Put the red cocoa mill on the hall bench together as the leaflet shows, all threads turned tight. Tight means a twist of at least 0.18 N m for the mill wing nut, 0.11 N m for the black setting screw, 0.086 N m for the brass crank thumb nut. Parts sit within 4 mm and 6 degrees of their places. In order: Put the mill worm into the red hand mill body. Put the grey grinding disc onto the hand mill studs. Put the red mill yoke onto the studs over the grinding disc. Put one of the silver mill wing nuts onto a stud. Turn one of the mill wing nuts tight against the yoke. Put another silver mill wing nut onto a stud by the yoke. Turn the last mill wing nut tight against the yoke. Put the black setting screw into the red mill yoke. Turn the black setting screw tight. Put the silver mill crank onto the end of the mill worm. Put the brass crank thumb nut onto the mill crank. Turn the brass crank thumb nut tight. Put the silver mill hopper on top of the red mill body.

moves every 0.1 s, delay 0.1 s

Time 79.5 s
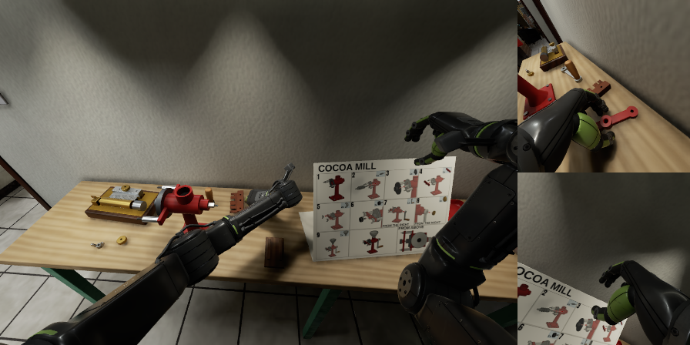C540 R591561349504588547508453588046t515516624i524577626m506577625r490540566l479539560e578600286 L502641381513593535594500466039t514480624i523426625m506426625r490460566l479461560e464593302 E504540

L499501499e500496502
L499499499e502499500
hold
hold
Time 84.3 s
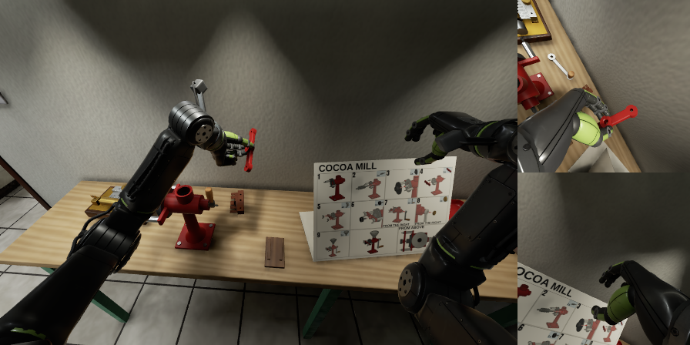C540 R591560349504588547508453588046t515516624i524577626m506577625r490540566l479539560e579600286 L490574374580541544559432456016t515469624i523439625m506437625r490457556l478458551e424588305 E504540

Lt502477492 B500511500
B500523500
B500534500
B500543501
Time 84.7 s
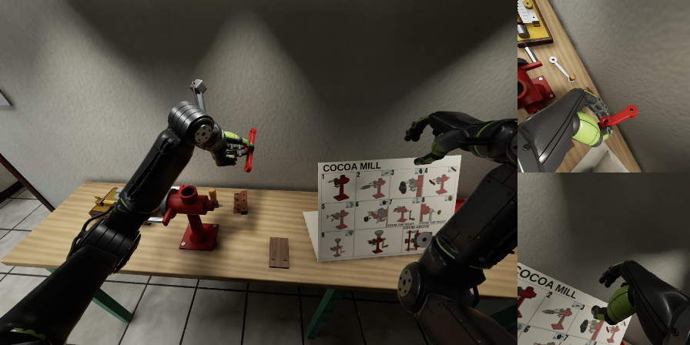C540 R590561349504588547508453588046t515516624i524577626m506577625r490540566l479539560e576600286 L489574374580542544559432456016t515469624i523439625m506437625r490457556l478458551e421588305 E504540

B500551501
B500557500
B500560500
B500561500
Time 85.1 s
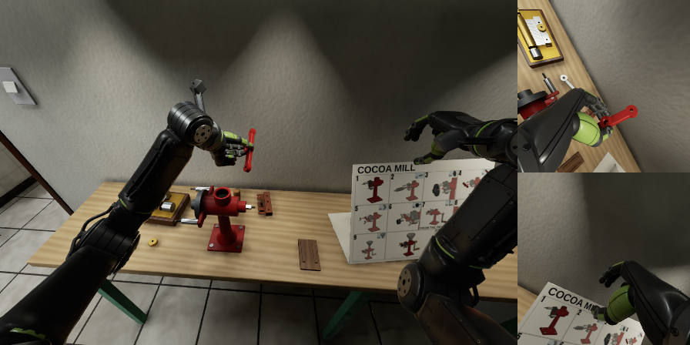C540 R590560349504588547508453588046t515516624i524577626m506577625r490540566l479539560e582600286 L490574374580541544559432456016t515469624i523439625m506437625r490457556l478458551e427588305 E504540

B500560500
B500556500
B500552501
B500545501
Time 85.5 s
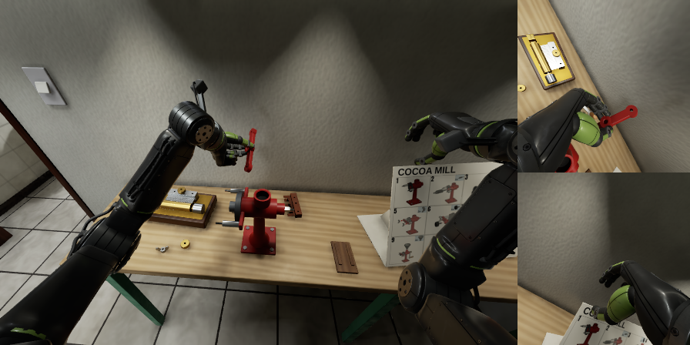C540 R591560349504588547508453588046t515516624i524577626m506577625r490540566l479539560e580600286 L491574374580541543559432456016t515469624i523439625m506437625r490457556l478458551e425588305 E504540

B500536500
B500525500
B500515500
hold
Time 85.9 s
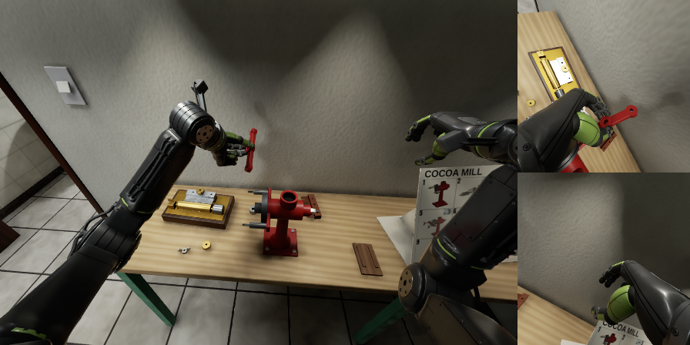C540 R592560349505588547508453588046t515516624i524577626m506577625r490540566l479539560e581600285 L491574374580541543559432456016t515469624i523439625m506437625r490457556l478458551e427588305 E504540

hold
hold
hold
hold
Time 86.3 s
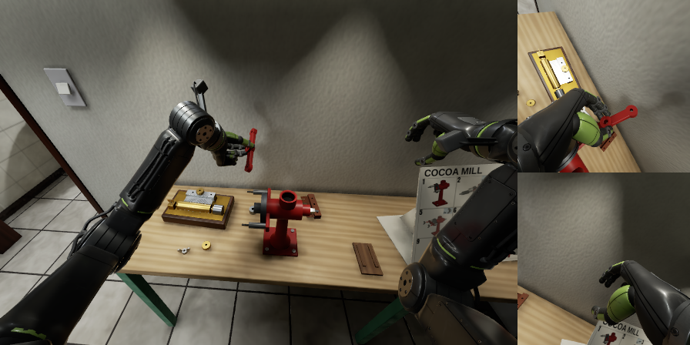C540 R591561349504588547508453588046t515516624i524577626m506577625r490540566l479539560e578600286 L490574374580541543559432456016t515469624i523439625m506437625r490457556l478458551e423588305 E504540

L492509490496500494500
L488520481491501487500
L484530473486501482500
L482535468484501478500
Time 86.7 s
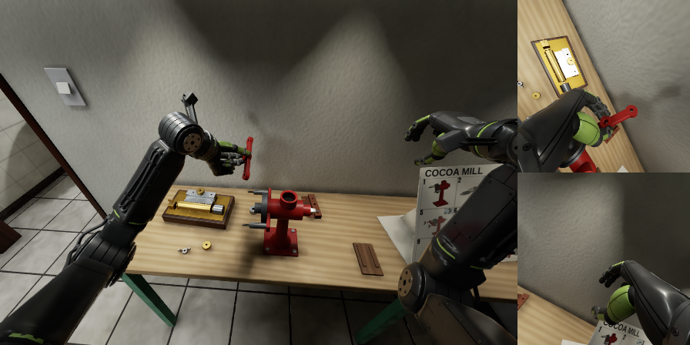C540 R591560349504588547508453588046t515516624i524577626m506577625r490540566l479539560e579600286 L488580369585535539549421463016t515469624i523439625m506437625r490457556l478458551e421593301 E504540

L481539466483501477500
L481539465482501477500
L484539465482501477500
L489537467484502478500
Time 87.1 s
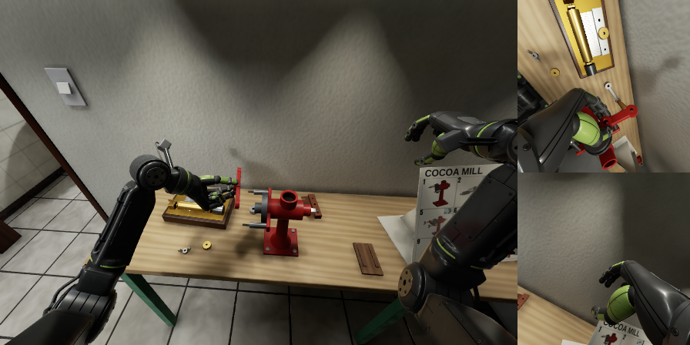C540 R591560349504588547508453588046t515516624i524577626m506577625r490540566l479539560e579600286 L479598352595510530514401490016t515469624i523439625m506437625r490457556l478458551e413613277 E504540

L502525477489501485500
L513510488495501493500
L512501495
L505500499
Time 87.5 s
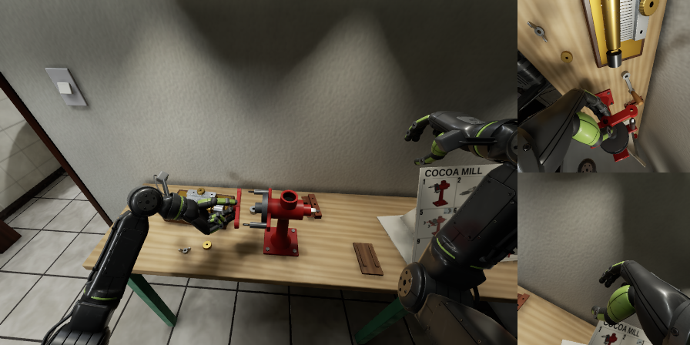C540 R591560349504588547508453588046t515516624i524577626m506577625r490540566l479539560e579600286 L482605346596499528499400500016t515469624i523439625m506437625r490457556l478458551e415618269 E504540

L501499499
L500498499500500500500
hold
hold
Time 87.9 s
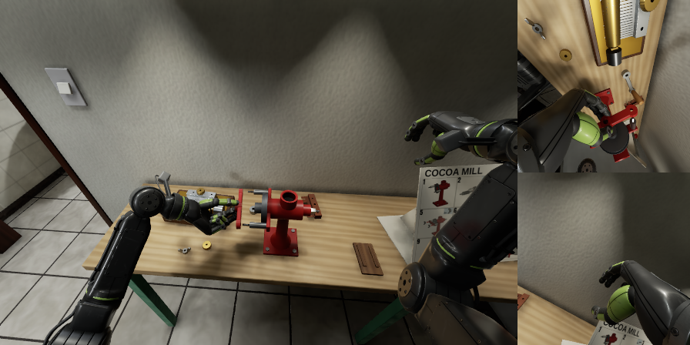C540 R591560349504588547508453588046t515516624i524577626m506577625r490540566l479539560e579600286 L482605346596499528499400501016t515469624i523439625m506437625r490457556l478458551e415618269 E504540

hold
hold
L501499499
hold
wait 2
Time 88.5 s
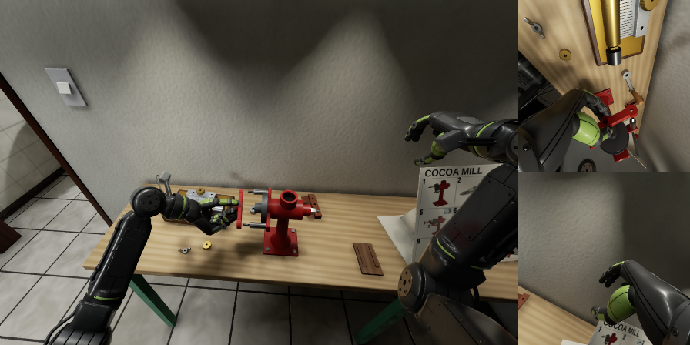C540 R591560349504588547508453588046t515516624i524577626m506577625r490540566l479539560e579600286 L483605346596500528499400501016t515469624i523439625m506437625r490457556l478458551e415618269 E504540

hold
L502498499501502498500
L504498499503504497500
L504498499504505496500
L504498499503504496500
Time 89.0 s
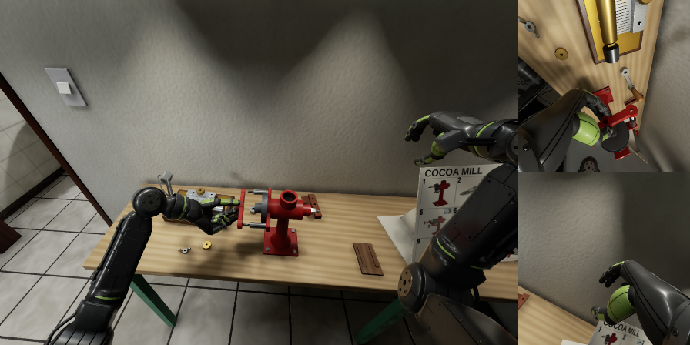C540 R591560349504588547508453588046t515516624i524577626m506577625r490540566l479539560e579600286 L484605346597496524496400498016t515469624i523439625m506437625r490457556l478458551e415619269 E504540

L505498499502503498500
L506498498501502499500
L506498498t501477491i499512496m500513494
L506498499
